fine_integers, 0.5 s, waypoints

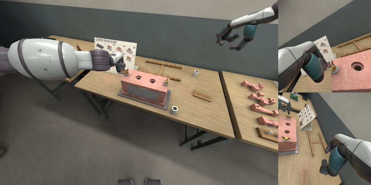R 702 -457 384, 0 -1 -100, 87 50 0, 16, tips 24 32 133, 26 84 135, 9 54 93. L 753 117 214, 31 -13 -94, -95 6 -32, 0, tips 30 -54 100, 26 -60 154, 8 -55 93. Base. Head 0 51. Camera 209 0 616, 63 0 -78, 0 -100 0
70212,-45745,38406,15702,27169,-83,1621,2402,3244,13337,2594,8397,13509,878,5412,9254,75255,11736,21435,-20057,21773,-4626,0,2993,-5433,9983,2578,-5978,15367,827,-5458,9265,0,0,0,-2,8913

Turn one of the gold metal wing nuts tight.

70213,-45745,38406,15698,27170,-77,1618,2389,3239,13337,2597,8401,13505,879,5391,9200,76222,8552,20348,-19999,21722,-4705,0,2991,-5427,10025,2569,-5931,15312,825,-5458,9255,3,0,2,0,8913
